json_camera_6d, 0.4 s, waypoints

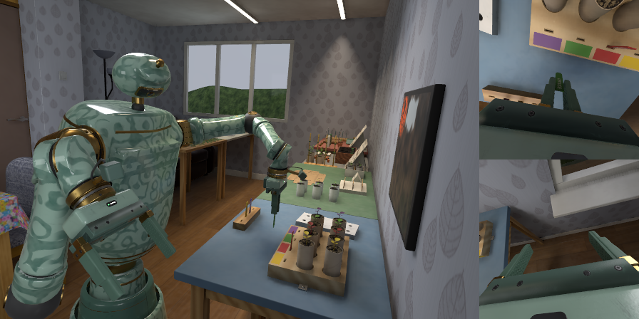R -145 164 453, 63 77 -11, -37 18 -91, 110. L 126 177 1056, -4 98 20, -37 17 -91, 16. Base. Camera 502, 5 -98 -20
{"right": {"position": [-0.145, 0.164, 0.453], "rotation": [0.685, -0.610, -0.398, -0.372, 0.176, -0.911], "gripper": 0.110}, "left": {"position": [0.126, 0.177, 1.056], "rotation": [0.927, 0.111, -0.359, -0.374, 0.175, -0.911], "gripper": 0.016}, "base": [0.000, 0.000, 0.000]}

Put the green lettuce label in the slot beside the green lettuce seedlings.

{"right": {"position": [-0.145, 0.164, 0.453], "rotation": [0.684, -0.612, -0.397, -0.371, 0.177, -0.912], "gripper": 0.110}, "left": {"position": [0.191, 0.198, 1.000], "rotation": [0.926, 0.098, -0.366, -0.378, 0.174, -0.909], "gripper": 0.014}, "base": [0.000, 0.000, 0.000]}
